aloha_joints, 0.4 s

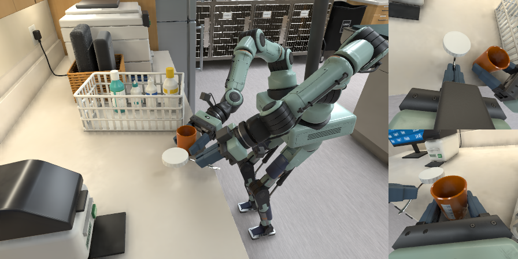R joints -45 65 2 68 44 -28 121, 506 338 28, 80 51 -33, 54 -84 2, 60. L joints 69 23 46 90 25 27 -73, 477 440 46, 75 -20 -63, -21 -98 6, 6. Torso joints 287. Camera 602 943 489, -17 -82 -55, -98 20 1
[1.208, 0.393, 0.809, 1.564, 0.441, 0.470, -1.271, 0.06, -0.788, 1.141, 0.034, 1.190, 0.771, -0.493, 2.115, 0.64, 0.287]

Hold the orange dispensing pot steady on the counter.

[0.920, 0.392, 0.518, 1.433, 0.166, 0.626, -0.937, 0.00, -0.786, 1.143, 0.034, 1.184, 0.782, -0.484, 2.109, 0.53, 0.287]
